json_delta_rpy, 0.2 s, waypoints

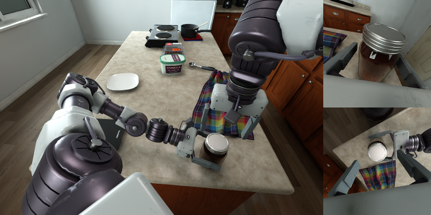R 419 159 1115, 0 0 -100, -57 82 0, 104. L 438 154 980, 52 -83 -18, -85 -53 0, 104. Camera 108 67 1454, 47 56 -68, 76 -65 0

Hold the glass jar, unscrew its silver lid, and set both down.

{"right": {"position": {"x": 1.9, "y": 0.8, "z": -2.8}}, "left": {"position": {"x": -0.3, "y": 0.0, "z": 0.2}, "rotation": {"roll": -0.1, "pitch": 0.2, "yaw": 0.0}, "grip": 0.99}}
